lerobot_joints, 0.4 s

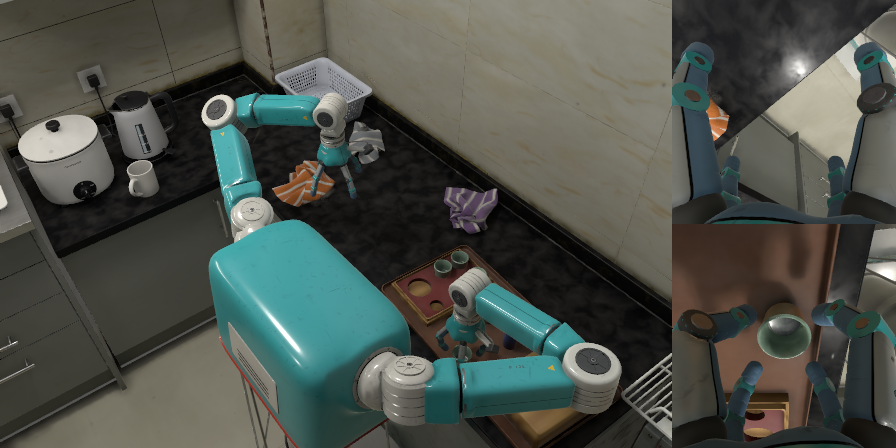R joints 82 56 -75 134 86 -85 -35, 325 -164 54, -1 0 -100, -64 77 1, 61, tips 0 -37 123, 38 0 124, 0 37 123, -37 0 123. L joints 96 95 -62 127 -62 98 -33, 339 331 242, 0 1 -100, 0 -100 -1, 126, tips 0 73 123, 73 0 123, 0 -73 123, -73 0 123. Torso joints 303. Base. Camera -329 -707 1259, 39 61 -69, 81 -59 -7
{"right_j1.pos": 82.4, "right_j2.pos": 56.4, "right_j3.pos": -75.1, "right_j4.pos": 134.1, "right_j5.pos": 86.2, "right_j6.pos": -84.5, "right_j7.pos": -34.7, "right_grip.pos": 49, "right_thumb_x.pos": 0.0, "right_thumb_y.pos": -37.3, "right_thumb_z.pos": 123.2, "right_index_x.pos": 37.7, "right_index_y.pos": 0.0, "right_index_z.pos": 123.5, "right_middle_x.pos": 0.0, "right_middle_y.pos": 37.5, "right_middle_z.pos": 122.9, "right_ring_x.pos": -37.3, "right_ring_y.pos": 0.0, "right_ring_z.pos": 123.4, "left_j1.pos": 95.8, "left_j2.pos": 94.6, "left_j3.pos": -62.0, "left_j4.pos": 126.9, "left_j5.pos": -62.2, "left_j6.pos": 98.4, "left_j7.pos": -32.6, "left_grip.pos": 100, "left_thumb_x.pos": 0.0, "left_thumb_y.pos": 72.7, "left_thumb_z.pos": 123.1, "left_index_x.pos": 72.8, "left_index_y.pos": 0.0, "left_index_z.pos": 123.1, "left_middle_x.pos": 0.0, "left_middle_y.pos": -72.8, "left_middle_z.pos": 123.1, "left_ring_x.pos": -72.8, "left_ring_y.pos": 0.0, "left_ring_z.pos": 123.1, "t1.pos": 303.4, "forward.pos": 0.0, "left.pos": 0.0, "turn_left.pos": 0.0}

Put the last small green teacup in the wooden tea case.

{"right_j1.pos": 80.5, "right_j2.pos": 55.6, "right_j3.pos": -76.6, "right_j4.pos": 133.6, "right_j5.pos": 83.2, "right_j6.pos": -83.7, "right_j7.pos": -34.7, "right_grip.pos": 49, "right_thumb_x.pos": 0.0, "right_thumb_y.pos": -37.5, "right_thumb_z.pos": 123.2, "right_index_x.pos": 38.0, "right_index_y.pos": 0.0, "right_index_z.pos": 123.6, "right_middle_x.pos": 0.0, "right_middle_y.pos": 38.2, "right_middle_z.pos": 122.9, "right_ring_x.pos": -37.6, "right_ring_y.pos": 0.0, "right_ring_z.pos": 123.4, "left_j1.pos": 95.8, "left_j2.pos": 94.6, "left_j3.pos": -62.0, "left_j4.pos": 126.9, "left_j5.pos": -62.2, "left_j6.pos": 98.4, "left_j7.pos": -32.6, "left_grip.pos": 100, "left_thumb_x.pos": 0.0, "left_thumb_y.pos": 72.7, "left_thumb_z.pos": 123.1, "left_index_x.pos": 72.8, "left_index_y.pos": 0.0, "left_index_z.pos": 123.1, "left_middle_x.pos": 0.0, "left_middle_y.pos": -72.8, "left_middle_z.pos": 123.1, "left_ring_x.pos": -72.8, "left_ring_y.pos": 0.0, "left_ring_z.pos": 123.1, "t1.pos": 303.4, "forward.pos": 0.0, "left.pos": 0.0, "turn_left.pos": 0.0}
